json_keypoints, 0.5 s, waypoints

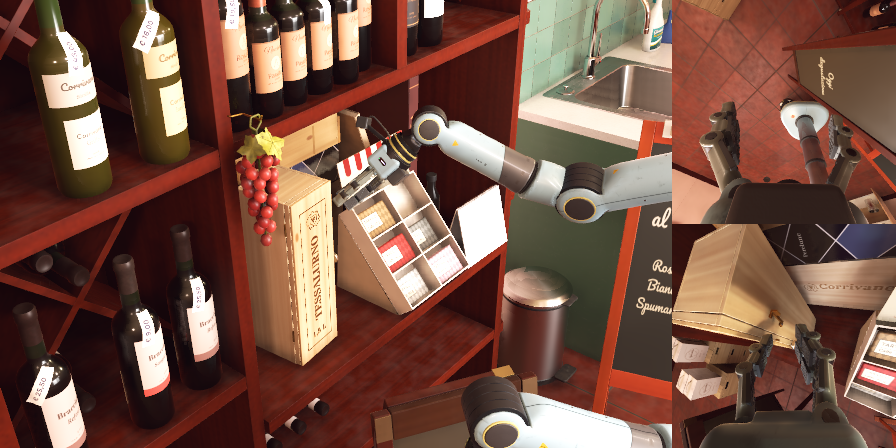R 750 -478 315, 75 0 -66, -37 -83 -42, 31. L 613 241 182, 0 0 -100, 0 -100 0, 104. Camera 814 937 1089, -3 -86 -51, -100 6 -4
{"right": {"points": [659.9, -477.5, 394.1, 759.4, -456.9, 325.5, 740.4, -499.0, 304.1]}, "left": {"points": [612.7, 240.9, 301.9, 612.8, 179.0, 181.8, 612.8, 302.9, 181.9]}}

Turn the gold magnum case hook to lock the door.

{"right": {"points": [707.6, -499.5, 377.3, 811.7, -489.7, 313.2, 790.8, -531.4, 293.0]}, "left": {"points": [614.2, 241.3, 300.7, 614.2, 179.4, 180.7, 614.1, 303.4, 180.7]}}
